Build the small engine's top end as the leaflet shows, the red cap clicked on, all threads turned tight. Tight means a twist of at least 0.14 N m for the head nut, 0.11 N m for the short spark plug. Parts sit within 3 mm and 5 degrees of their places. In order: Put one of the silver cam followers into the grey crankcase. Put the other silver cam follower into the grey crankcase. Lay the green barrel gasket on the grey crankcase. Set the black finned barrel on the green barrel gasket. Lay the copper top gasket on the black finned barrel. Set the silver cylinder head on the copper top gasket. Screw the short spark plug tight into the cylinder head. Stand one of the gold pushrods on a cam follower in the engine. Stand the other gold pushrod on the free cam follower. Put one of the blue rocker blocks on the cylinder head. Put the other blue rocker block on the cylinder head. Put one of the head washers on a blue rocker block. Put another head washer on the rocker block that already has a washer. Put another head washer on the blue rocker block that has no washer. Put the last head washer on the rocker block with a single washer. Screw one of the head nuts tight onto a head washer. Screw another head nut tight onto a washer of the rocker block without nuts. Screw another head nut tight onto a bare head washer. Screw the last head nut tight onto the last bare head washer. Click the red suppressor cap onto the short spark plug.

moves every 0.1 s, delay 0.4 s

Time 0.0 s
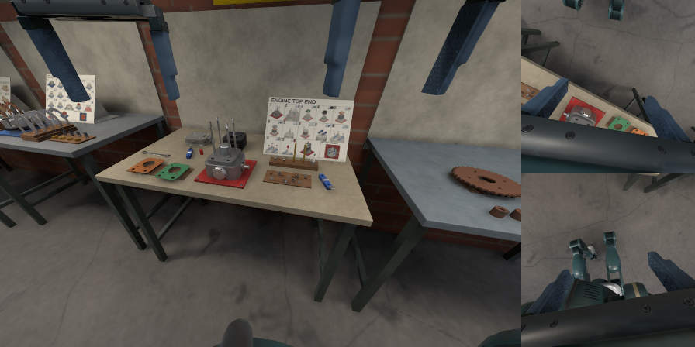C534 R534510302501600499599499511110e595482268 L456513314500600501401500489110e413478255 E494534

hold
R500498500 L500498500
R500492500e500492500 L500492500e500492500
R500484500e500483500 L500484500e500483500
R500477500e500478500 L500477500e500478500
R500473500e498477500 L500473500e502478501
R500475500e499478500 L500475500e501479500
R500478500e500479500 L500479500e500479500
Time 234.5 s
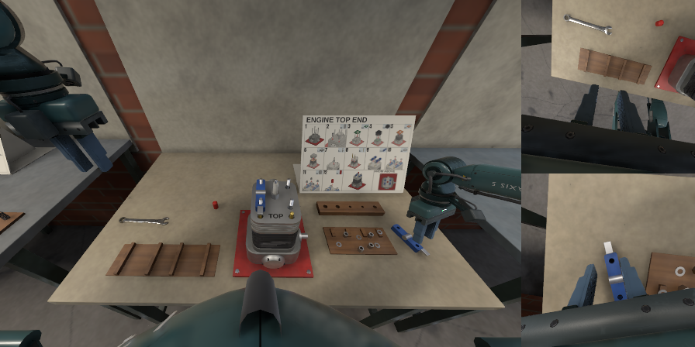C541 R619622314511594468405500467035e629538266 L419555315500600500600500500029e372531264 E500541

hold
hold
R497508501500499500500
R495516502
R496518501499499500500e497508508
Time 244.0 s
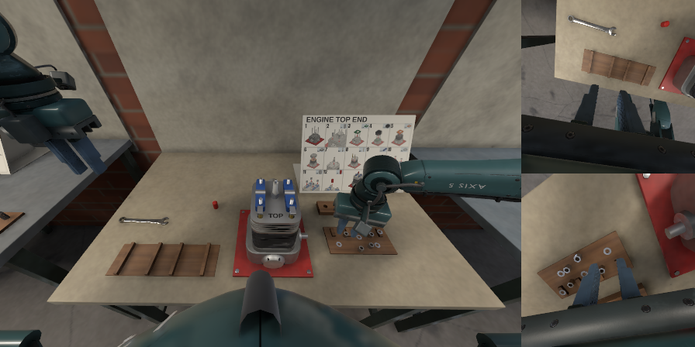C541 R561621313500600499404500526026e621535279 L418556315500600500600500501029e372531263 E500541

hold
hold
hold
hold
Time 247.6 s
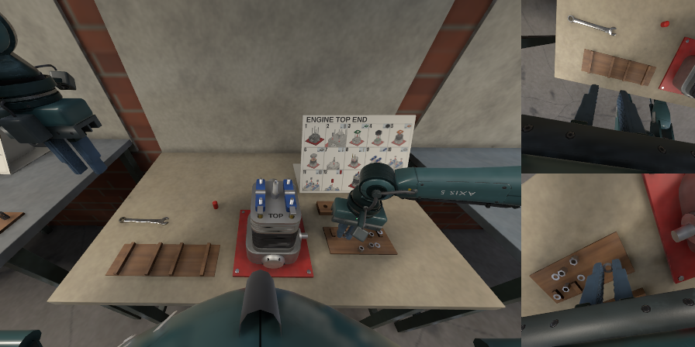C541 R558610314500600500402500522014e621534279 L418556315500600500600500501029e372531263 E500541

R470456506500495500500
R465460508500496500500
R462463508500496500500
R460467509500496500500
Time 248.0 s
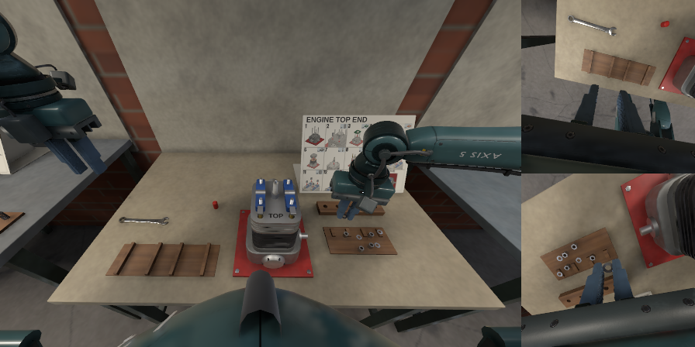C541 R551591316500600500401500516014e617524282 L418556315500600500600500501029e372531263 E500541

R458470509500496501500e464478519
R455473509500496501500e461481519
R454475510500496500500e458484518
R452479510500495500500
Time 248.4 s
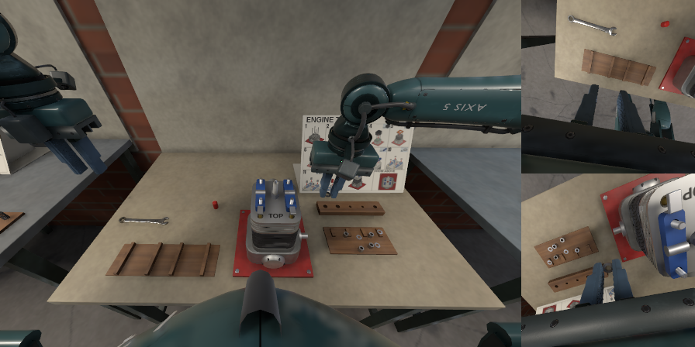C541 R535575319501600500400501510014e605516291 L418556315500600500600500501029e372531263 E500541

R452483510500496501500
R457493509501497501500
R465505508
R478515505500500500500
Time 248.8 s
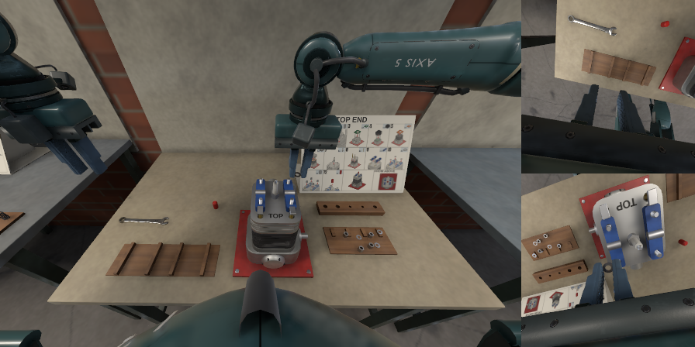C541 R516564323501600500400501503014e586508299 L418556315500600500600500501029e372531263 E500541

R490519503
R498514501
hold
hold
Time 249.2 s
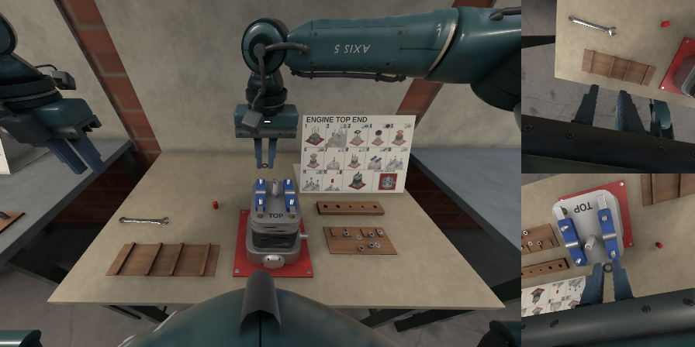C541 R500566326501600500400501501014e572508303 L418556315500600500600500501029e372531263 E500541

hold
R500500500
hold
hold
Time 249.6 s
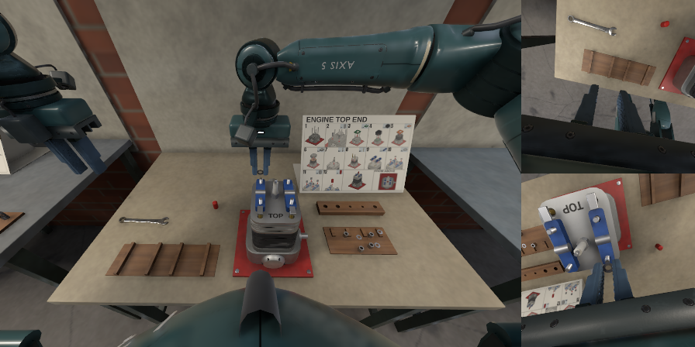C541 R500569326501600500400501501014e572510304 L418556315500600500600500501029e372531263 E500541

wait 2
R501507500
R501512500500500501500
R501512500
R501508500
R500506500
R500506500
hold
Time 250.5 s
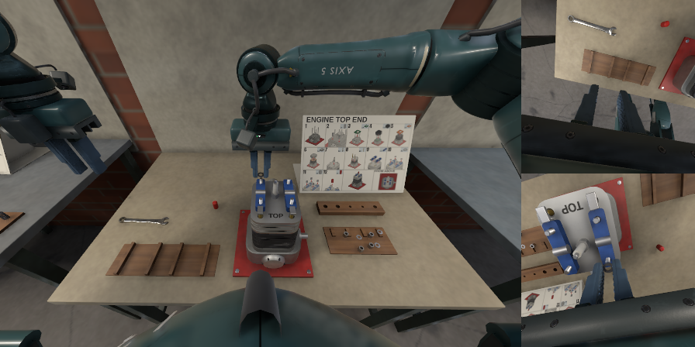C541 R500572326500600500400500501014e572512305 L418556315500600500600500501029e372531263 E500541

hold
hold
R500504501501500500500
R500508501501500500510
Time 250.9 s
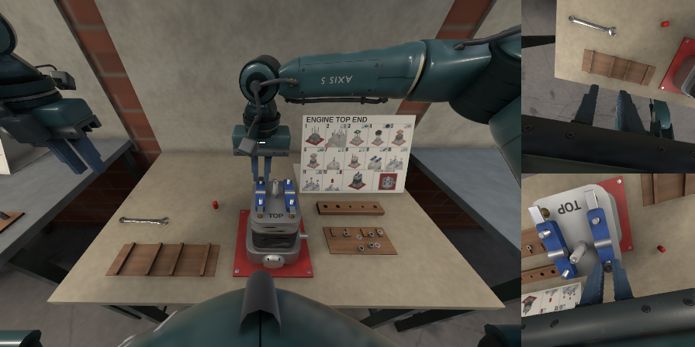C541 R501575326500600500400500501014e573513305 L418556315500600500600500501029e372531263 E500541

R500507501500500500508
hold
hold
hold
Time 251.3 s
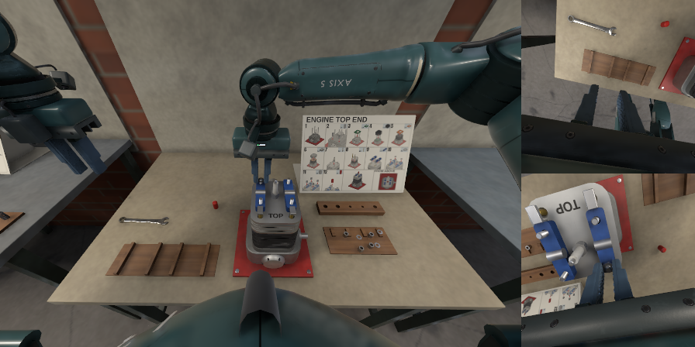C541 R501577327500600501400500501021e573513305 L418556315500600500600500501029e372531263 E500541

hold
R500488499
R501475499500501500500
R505466500500506500500
R513465499500512500500
R527474498500515500500
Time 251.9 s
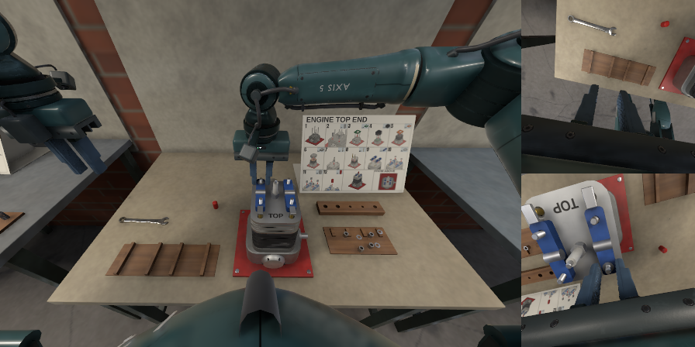C541 R501577327500600500400500501022e573513305 L418556315500600500600500501029e372531263 E500541

R540487496500516500500e534490484
R548502495500517500500
R551512495500518500500
R551520496499518500500
